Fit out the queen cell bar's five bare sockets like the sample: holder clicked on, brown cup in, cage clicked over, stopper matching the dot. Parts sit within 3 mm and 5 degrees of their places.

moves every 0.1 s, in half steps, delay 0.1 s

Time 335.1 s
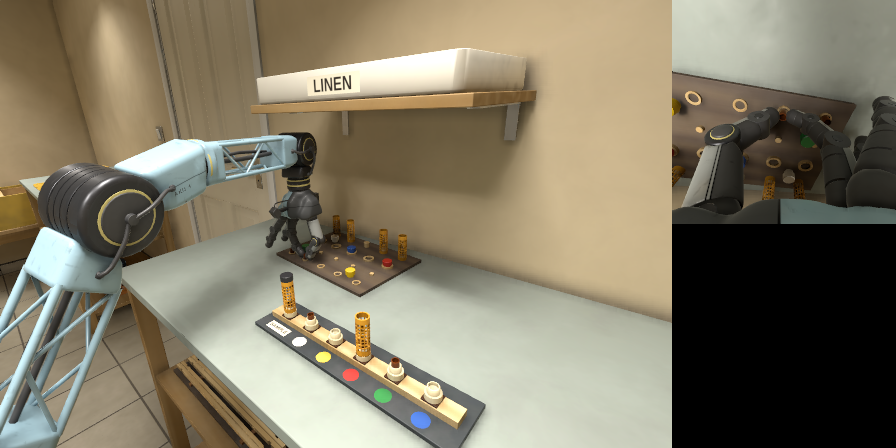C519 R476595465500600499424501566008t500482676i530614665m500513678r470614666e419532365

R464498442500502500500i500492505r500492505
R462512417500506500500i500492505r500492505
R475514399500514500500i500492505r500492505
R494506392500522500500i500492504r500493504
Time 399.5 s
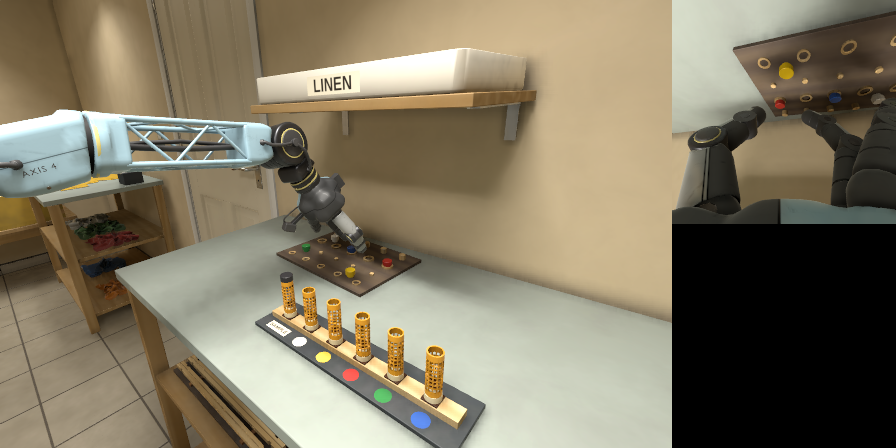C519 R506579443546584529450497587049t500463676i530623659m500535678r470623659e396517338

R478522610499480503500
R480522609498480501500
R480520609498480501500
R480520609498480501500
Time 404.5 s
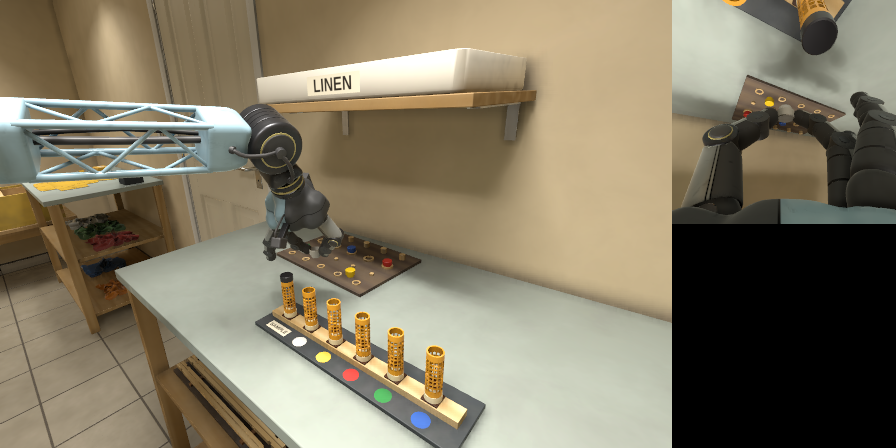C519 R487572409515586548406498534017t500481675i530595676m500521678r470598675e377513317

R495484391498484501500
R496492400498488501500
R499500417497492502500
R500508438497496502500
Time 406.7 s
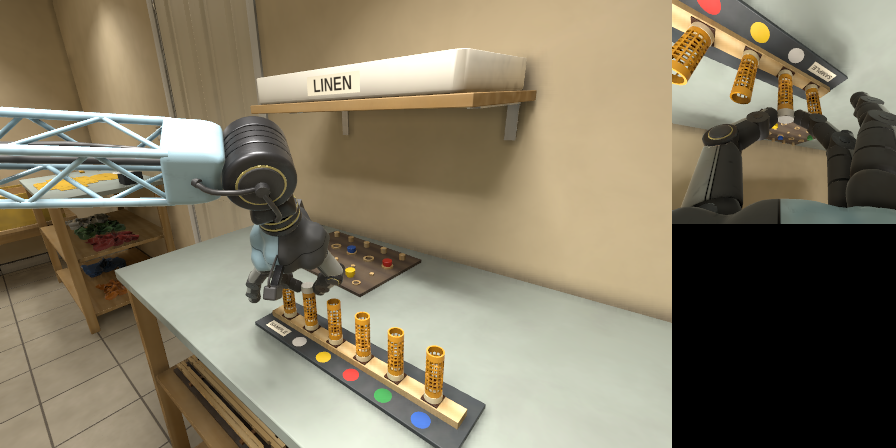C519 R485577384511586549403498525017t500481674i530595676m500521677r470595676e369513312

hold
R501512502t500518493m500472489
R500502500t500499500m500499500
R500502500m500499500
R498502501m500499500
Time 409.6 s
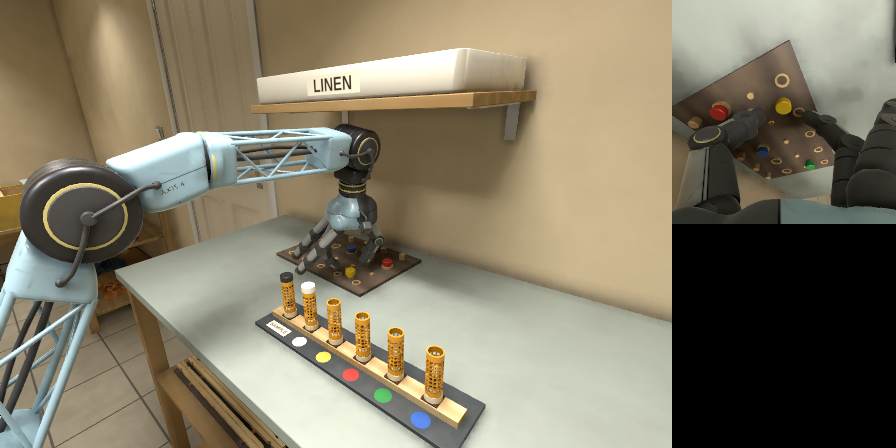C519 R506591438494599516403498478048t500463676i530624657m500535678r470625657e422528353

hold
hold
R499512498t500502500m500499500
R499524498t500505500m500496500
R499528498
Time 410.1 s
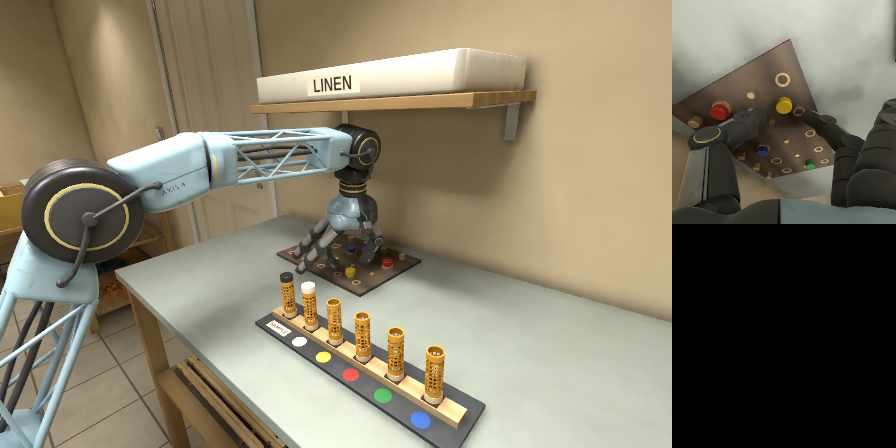C519 R506593438494598516403497477047t500464676i530624657m500535678r470625657e422528353

R499522498t500505500m500496500
R499514498t500505500m500496500
R500506500t500505500m500496500
R500502500t500505500m500496500
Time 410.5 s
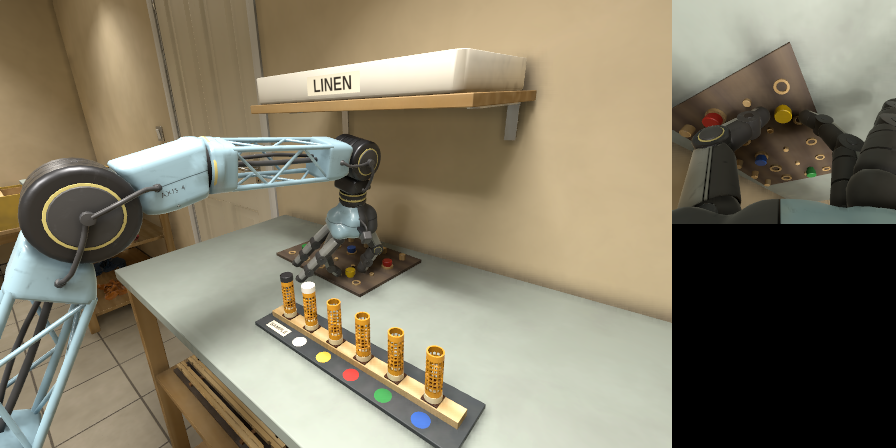C519 R506597438494598516403498477036t500470676i530624657m500529678r470625657e422528353

R500502500t500505500m500496500
Rt500505500m500496500
Rt500505500m500496500
Rt500505500m500496500
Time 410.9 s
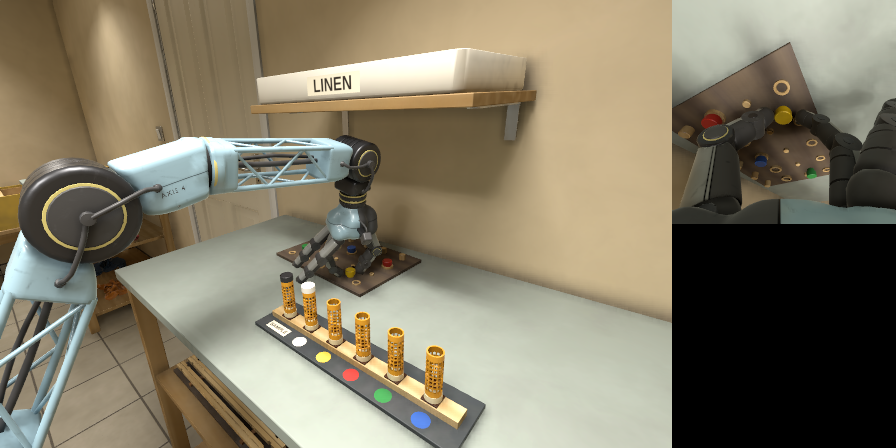C519 R506597438494598516403498477026t500475676i530624657m500525678r470625657e422528353

Rt500505500m500496500
Rt500501500m500499500
R499494498t500513495i500498502m500479492r500496503
R495482496t500525487i500495505m500460479r500493506
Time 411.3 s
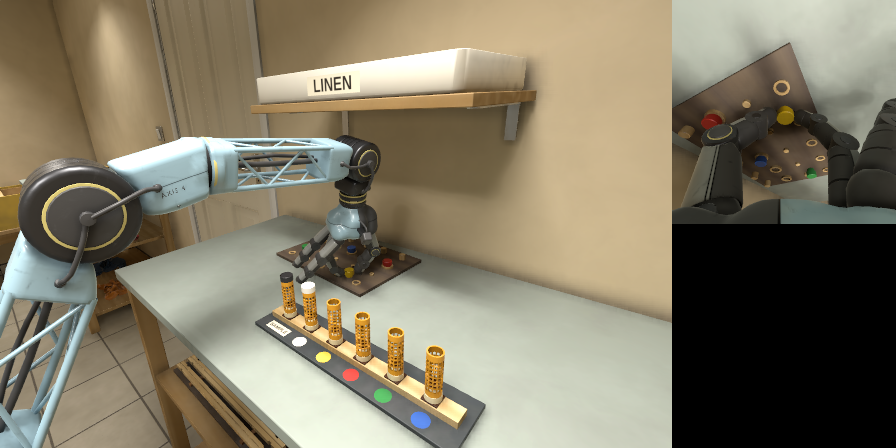C519 R506597438494598516403498477022t500478676i530624657m500523678r470624657e422528353

R485476484500504500500t500534481i500491507m500450469r500493506
R471478466500512500500t500533482i500491507m500452470r500492506
R456482443500522500500i500492506m500451470r500492506
R445478423500530500500i500492505r500492506
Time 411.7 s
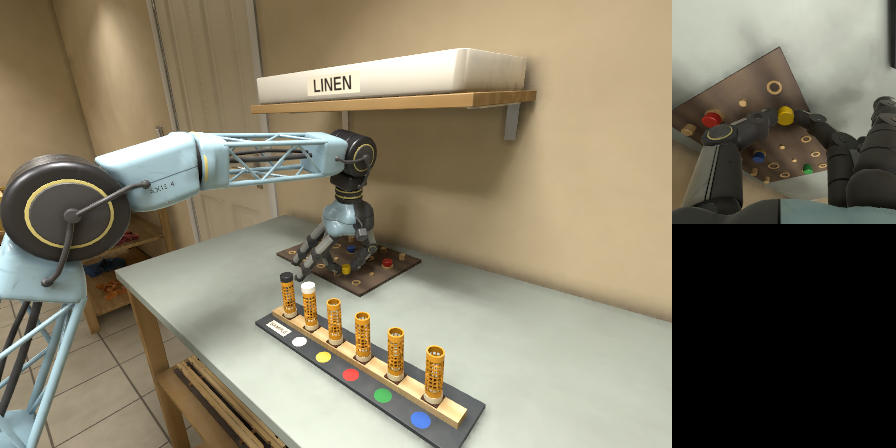C519 R502593434495598517402498483017t500481674i530615665m500521677r470615664e415524347

R445466412500536500500i500492505r500492505
R451454410500538500500i500492505r500492505
R462442413498538501500i500492505r500492505
R473432415498536501500i500492505r500492505
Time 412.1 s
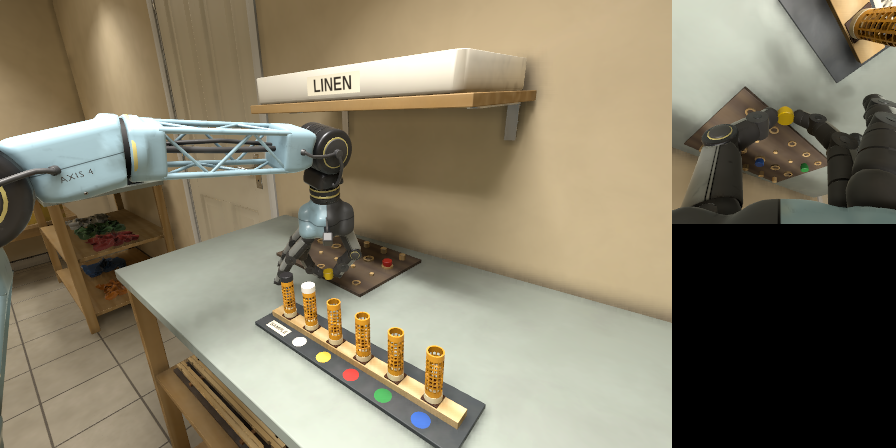C519 R492586416500598518400498508017t500481674i530606671m500521677r470606671e398516333

R483428416498528501500
R495430412498516501500
R508440406
R519458401
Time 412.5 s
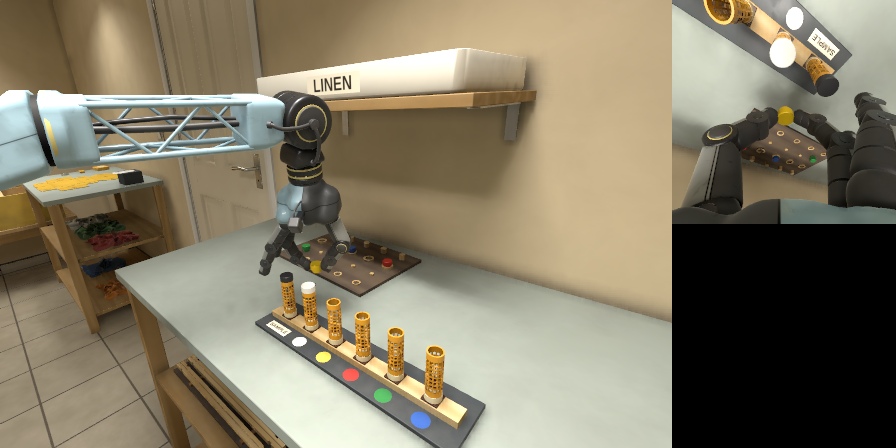C519 R489572399503598518403498525017t500481674i530599675m500521677r470599675e389514325

R524478401
R528500408
R526512426
R520518446
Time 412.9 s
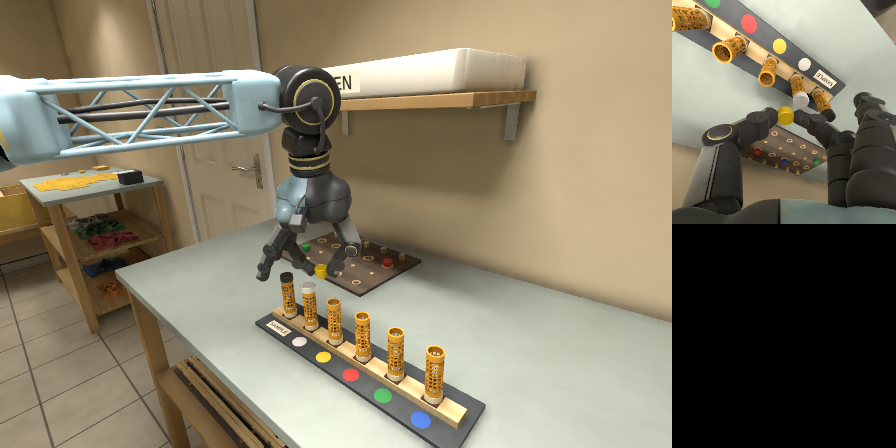C519 R493568380502598518403498524017t500481674i530599675m500521677r470599675e387514321

R513518468
R508514483
R504508495
R502502499
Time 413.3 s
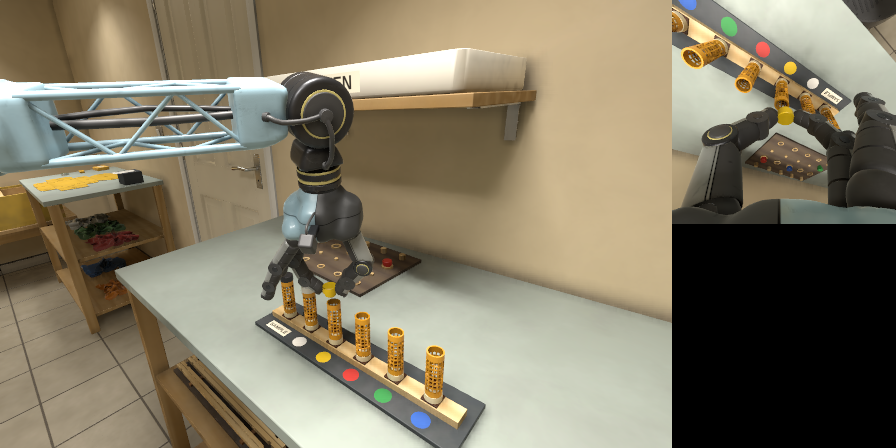C519 R496572374502598517403498524017t500481674i530599675m500521677r470599675e387514321

hold
R500500500
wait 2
R503506498
R505512497
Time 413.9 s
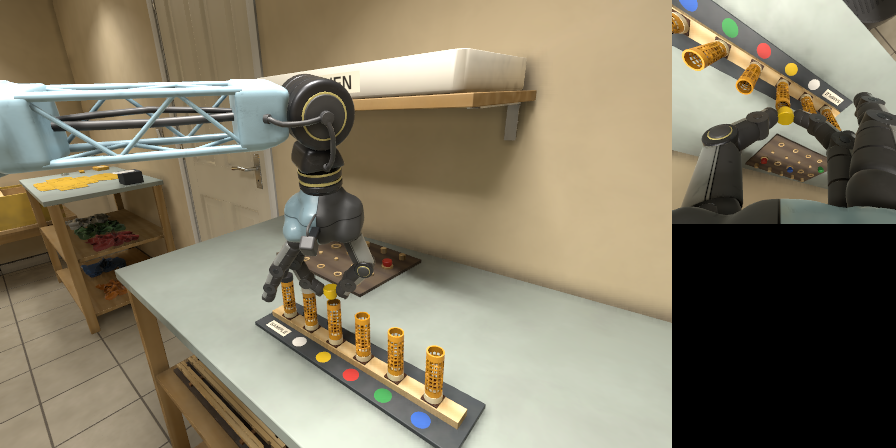C519 R496572373502598517403498524017t500481674i530599675m500521677r470599675e387514321

R505522497
R500526500
R500526500
R500522500
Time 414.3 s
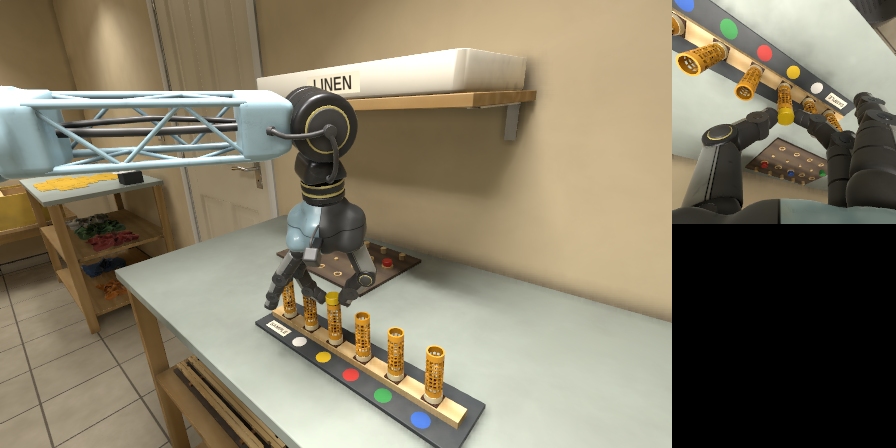C519 R497576373502598517403498524017t500481674i530599675m500521677r470599675e387514321

R501524502t500531484m500450469r500500499
R501528502
R501528502t500532483m500451471r500499500
Rr500496501
hold
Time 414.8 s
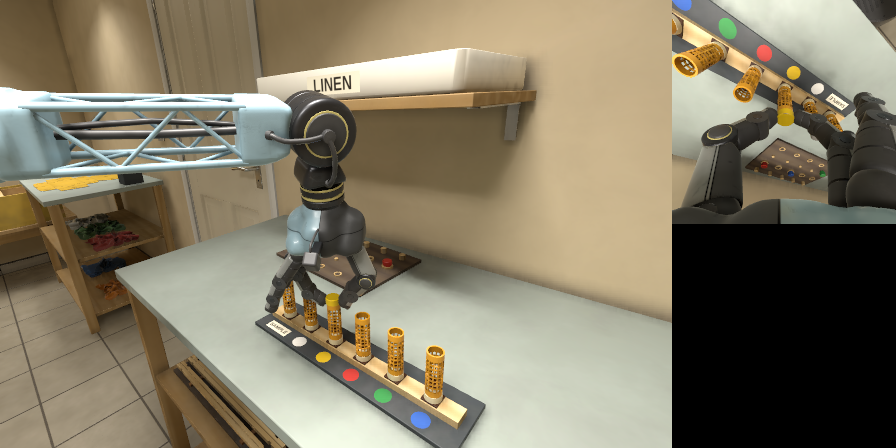C519 R497577373502598518403498524017t500481674i530599675m500521676r470596676e387514321

hold
R501514502t500517493m500473489r500501500
R498504501t500499500m500499500r500503499
R498502501m500499500
Rm500499500
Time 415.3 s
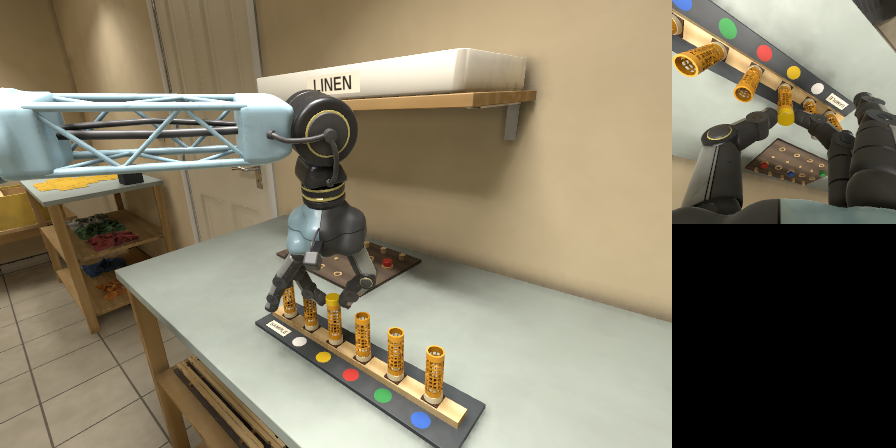C519 R497576373502598517403498524021t500479674i530599675m500523677r470596675e387514321

Rt500500499m500499500
R500500500m500500499
R500484500t500495500i500502499m500504500r500502499
R499464503500502500500t500488501i500513492m500510500r500514492
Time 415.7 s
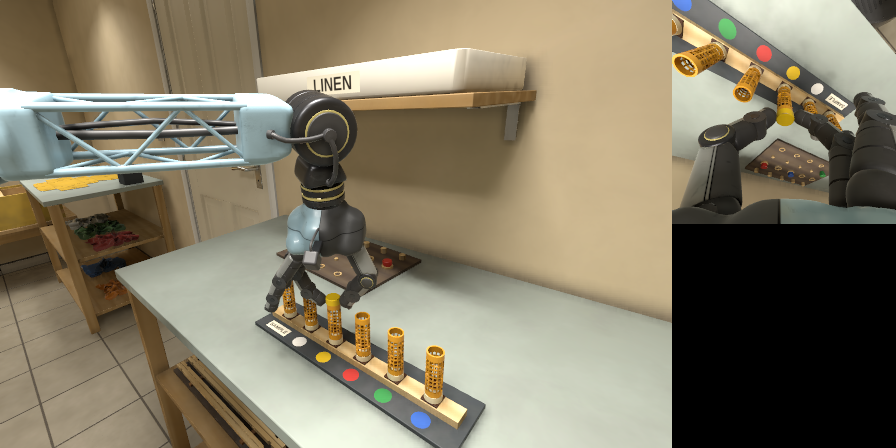C519 R497576373502599517403498524024t500477674i530599675m500524677r470597675e387514321

R496444512500508500500t500484501i500515491m500514501r500517490
R491442527500518500500t500488501i500515490m500509501r500516490
R485462553500528500500t500494501i500512491m500503501r500513491
R476488573500534500500i500510492r500510492
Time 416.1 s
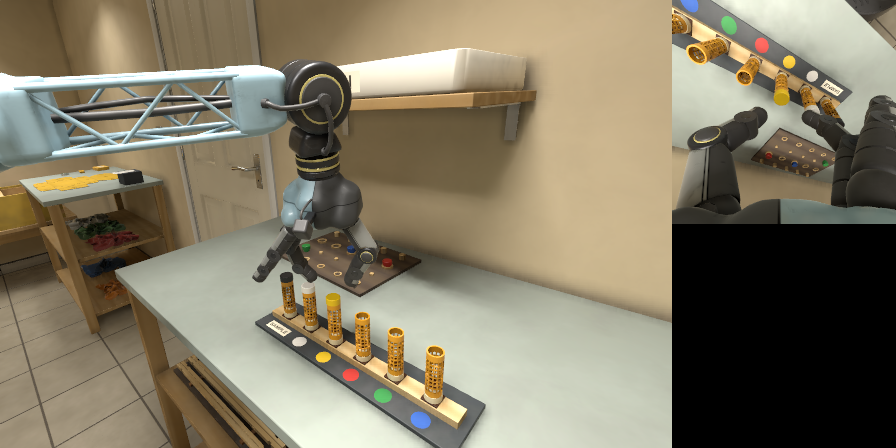C519 R495565379504598517406498535049t500464675i530615665m500536678r470616664e387514321

R475514586500536500500i500510492r500508493
R475528586500538500500i500505496r500505496
R481542584501540502500i500503497r500503498
R483550580503540501500r500502499
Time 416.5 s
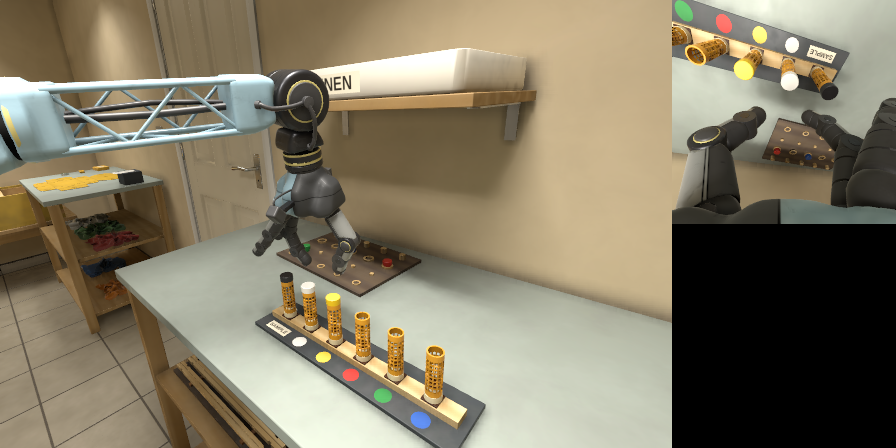C519 R490572398508599514421498562048t500463676i530623658m500535678r470624657e388514324

R490556573502538499500
R499562568502534499500
R514570569500522500500
R531570573500510500500
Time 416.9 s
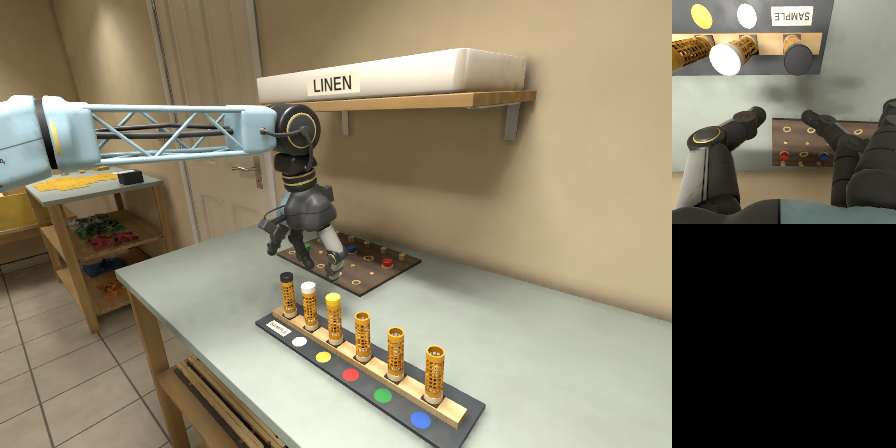C519 R490583410512599512435498576048t500463676i530625657m500535678r470625657e392515329

R550562577
R566548576
R578528576e574532573
R584514574
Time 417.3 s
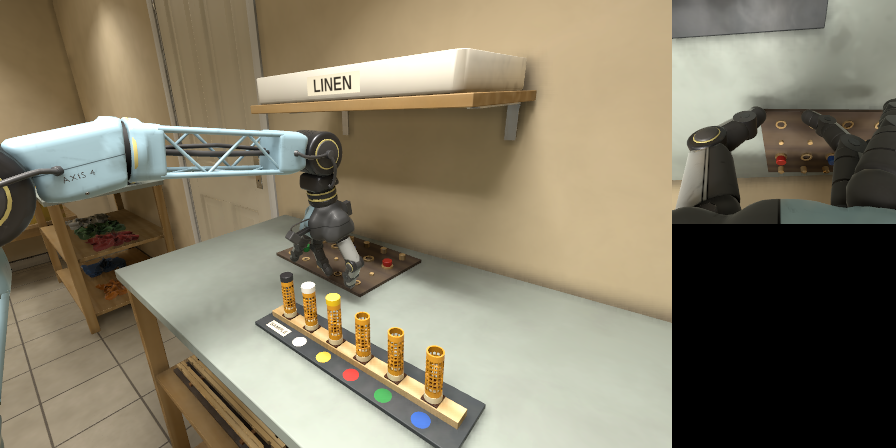C519 R503593425511599512436498577048t500463676i530625657m500535678r470625657e407520343

R587502575
R588498572
R583494568
R574492559
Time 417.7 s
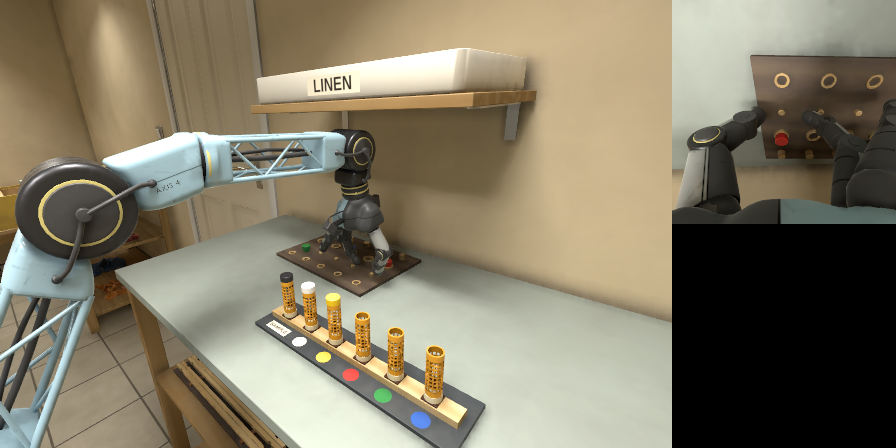C519 R520592440511599512436498577048t500463676i530625657m500535678r470625657e424531358

R558492545
R544494534
R525494520
R514496510502500499500
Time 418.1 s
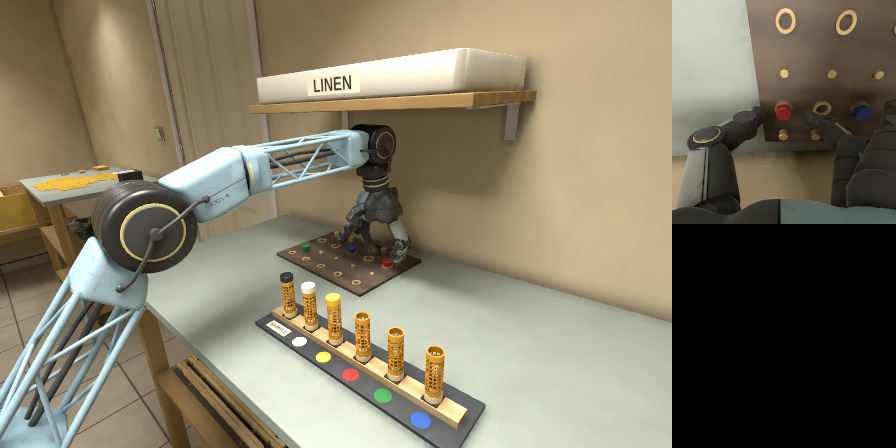C519 R529591448511599512436498577048t500463676i530625657m500535678r470625657e434539366

R505498504
hold
hold
hold
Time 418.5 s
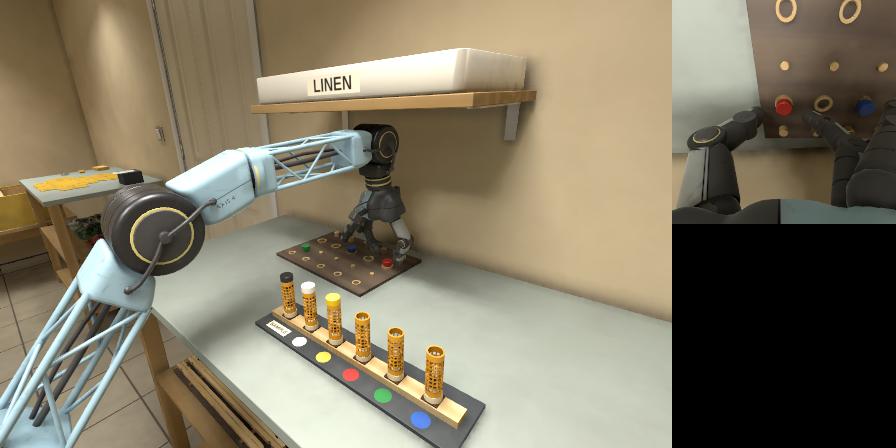C519 R530591448512599512436498577048t500463676i530625657m500535678r470625657e434540366

hold
R501512502t500501500m500499500
R501522502t500504500m500495500
R501526502
R500520500t500504500m500495500
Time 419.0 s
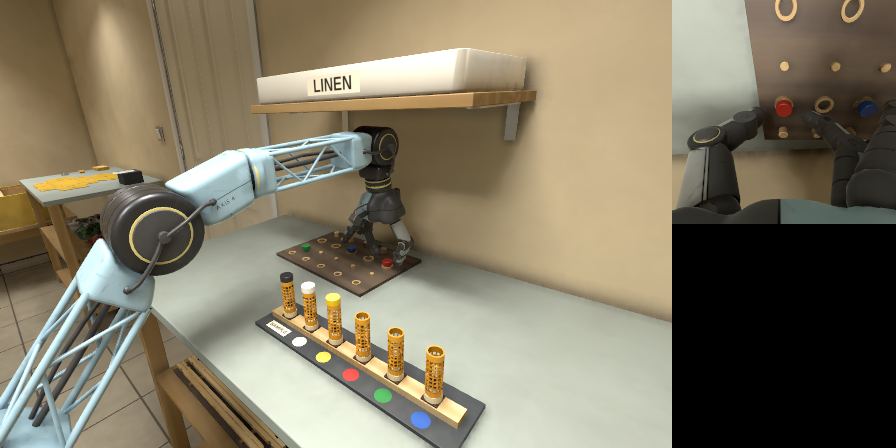C519 R530595449512599512436498577042t500466676i530625657m500531678r470625657e434540366

R500514500t500504500m500495500
R500508500t500504500m500495500
R500504500t500504500m500495500
Rt500504500m500495500
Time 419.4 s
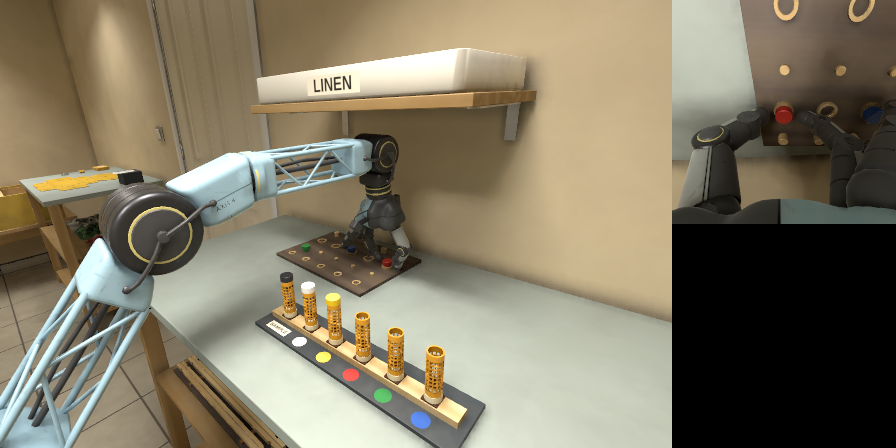C519 R530596449512599512436498577034t500469676i530625657m500526678r470625657e434540366

Rt500504500m500495500
Rt500504500m500495500
Rt500504500m500495500
Rt500504500m500495500
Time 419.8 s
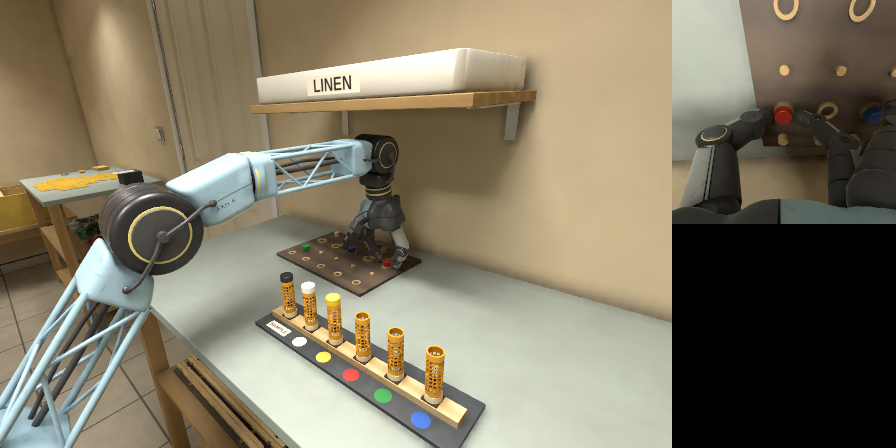C519 R530597449512599512436498577024t500474675i530625657m500521678r470625657e434540366

Rt500501500m500501500
R499492498t500513496i500496503m500479491r500498502
R498476497t500525489i500493506m500460478r500494505
R482470488t500534483i500493506m500450468r500491508
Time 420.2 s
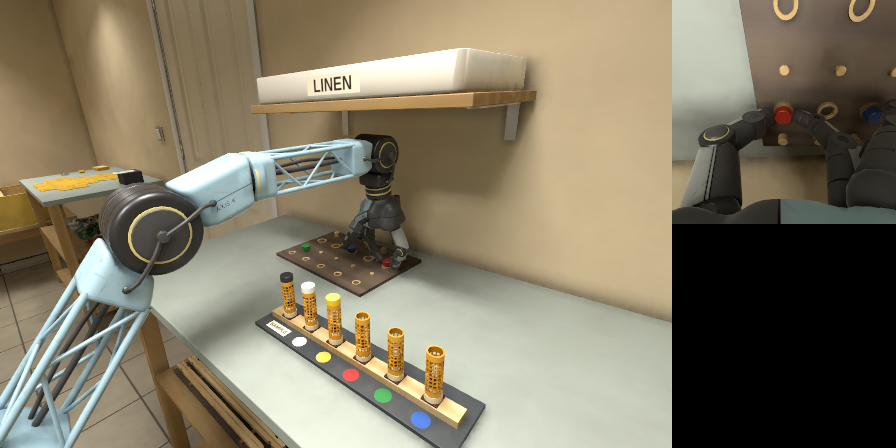C519 R530596449512599512436498577019t500476675i530622659m500519677r470624658e434540366

R458480475i500492506r500492507
R433492460t500534483i500492506r500492506
R417502447t500533483i500492506r500492506
R411504434500502500500i500492505m500451468r500494504
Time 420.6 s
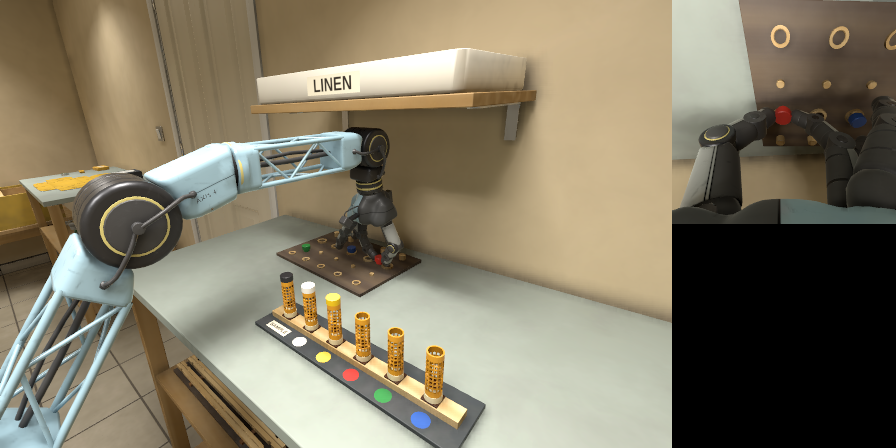C519 R518593441512598513436498577017t500477675i530612667m500518677r470610669e423530357

R412500424500506500500i500492505
R421486415499510503500i500492505
R435470408499516503500i500492505r500502499
R452454405498520501500i500493504
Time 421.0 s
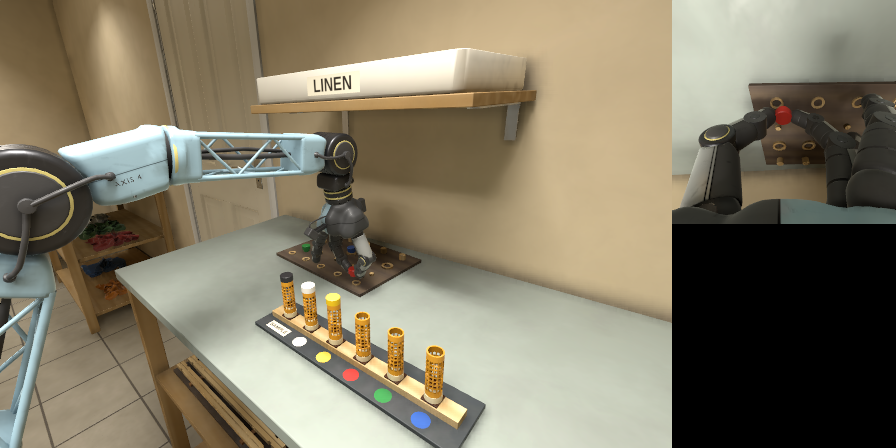C519 R504592427513598513439498580017t500477675i530604672m500518677r470604673e405519342

R467440402498522501500
R481436402499520503500
R494436399499522503500
R504440397498522501500
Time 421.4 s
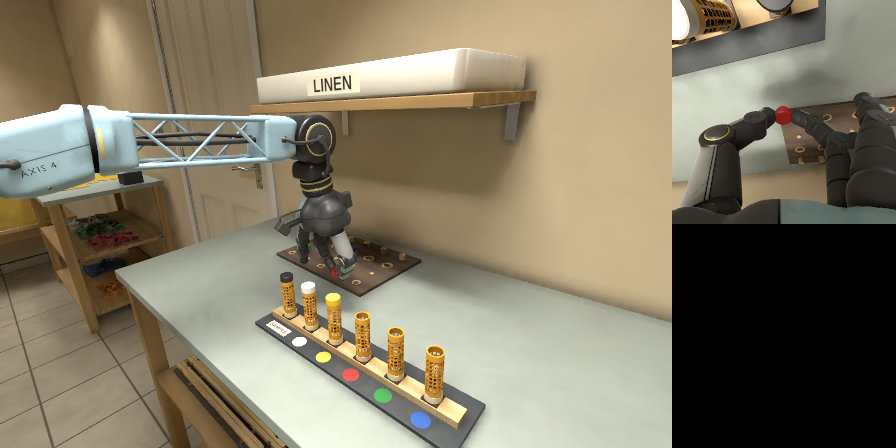C519 R497580408514598511452497587017t500477674i530598675m500518677r470607671e394515330

R512444397498522501500
R520452391498520501500
R526464390498520501500
R529478390498520501500
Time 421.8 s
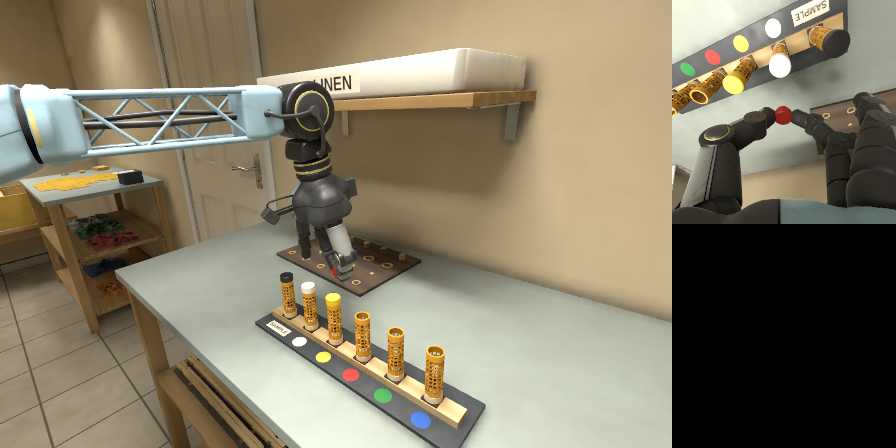C519 R500570386516598509465497594017t500477674i530598675m500518677r470607671e389514323

R529492398498520501500
R527504413498516501500
R522514435497510499500
R516518459
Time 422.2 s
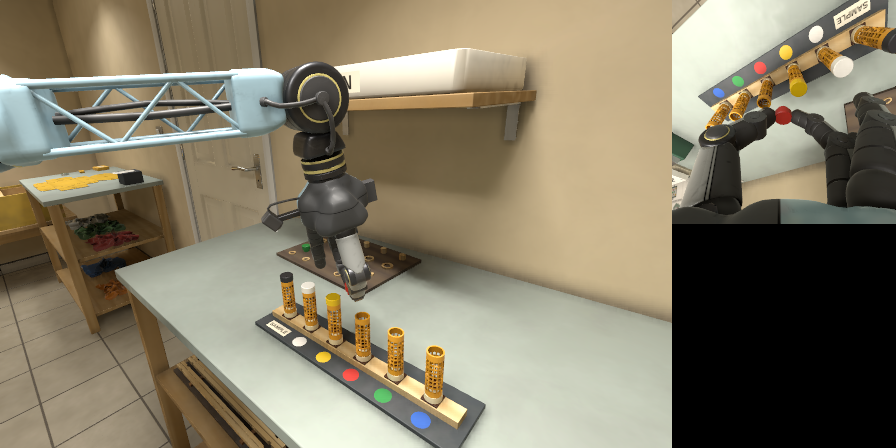C519 R505569367516599507477497597017t500477674i530598675m500518677r470607671e387514321

R506514480
R503508493i500498500
R502504499500500500500
Ri500498501
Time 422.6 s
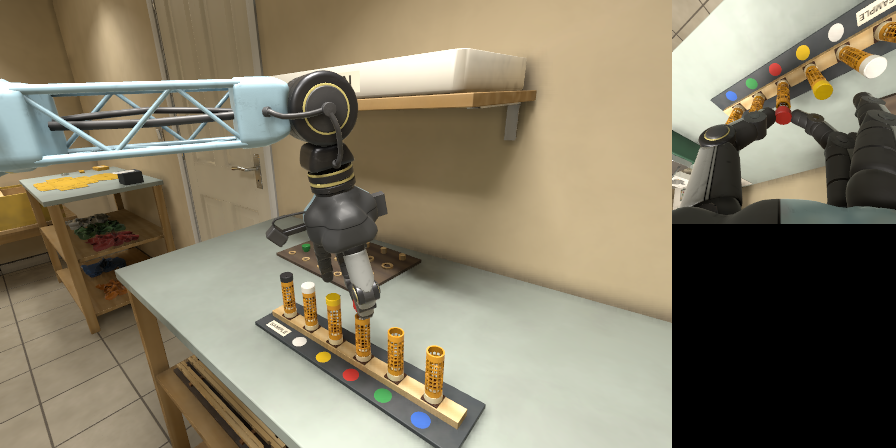C519 R507571363516599506477498597017t500478674i530597676m500518677r470607671e387514320

hold
hold
R499506503
R499514503
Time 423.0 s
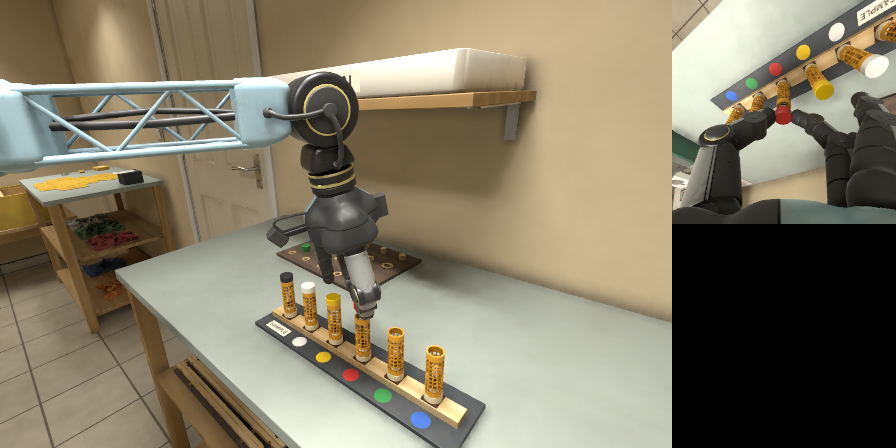C519 R507572363516599506478498597017t500478674i530596676m500518677r470607671e387514320

R499522503
R500526500
R500526500
R500524500
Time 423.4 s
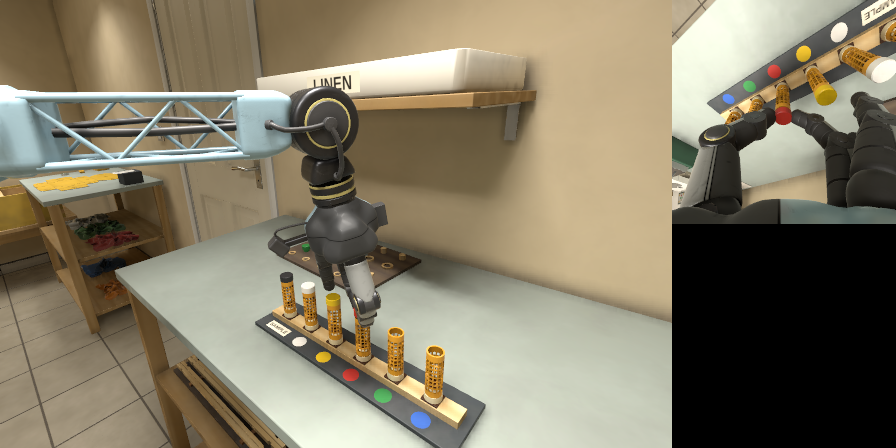C519 R507576363517598506478498597017t500478674i530596676m500518677r470607671e387514320

R500526500
R501528502
R501528502
R501528502
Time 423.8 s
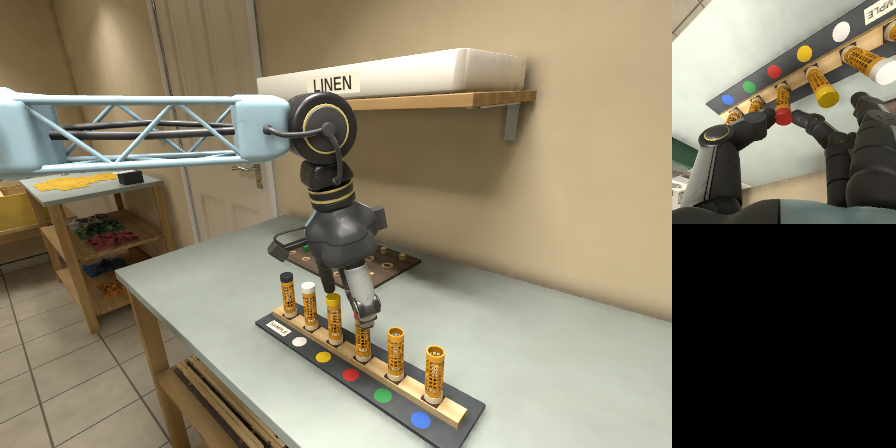C519 R507577363517598506478498597017t500478674i530596676m500518676r470607671e387513320

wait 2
R501514502t500517494m500472488r500501500
R501504502t500501500m500499501
R500502500t500499500m500500501
Rr500500501
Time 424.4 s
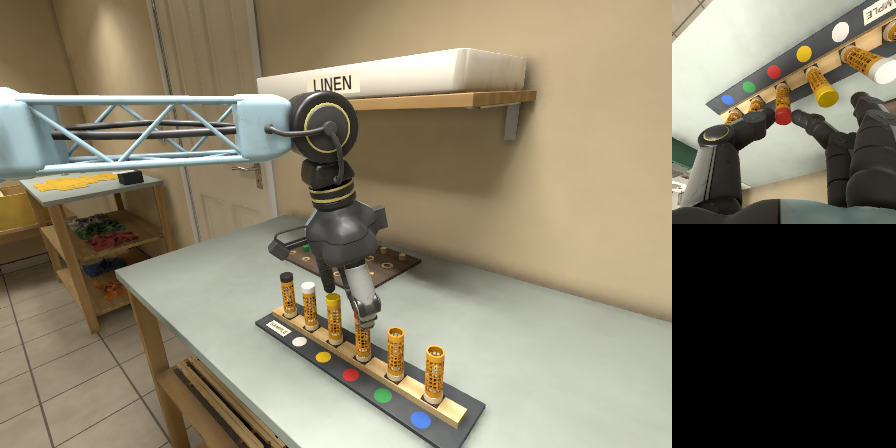C519 R507576363516598506478498597021t500476674i530596676m500520678r470607671e387514320

Rt500500499m500499499r500500501
R500500500m500500499r500499501
R500482500t500496500i500502499m500504499r500502499
R497462502t500489501i500515492m500512500r500510493
